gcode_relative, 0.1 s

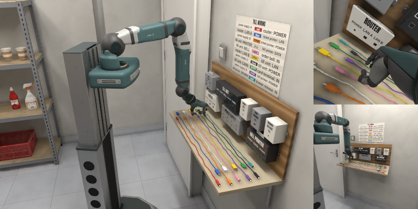R 473 283 921, -3 18 -98, 94 33 3, 10, tips 18 29 107, 18 65 107, 6 44 74. Base. Camera 463 -1188 1664, -15 90 -41, 99 15 -3

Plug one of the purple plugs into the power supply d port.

G91 G1 X4.5 Y6.7 Z-3.0 A-0.2 B0.9 C0.3 S10.0
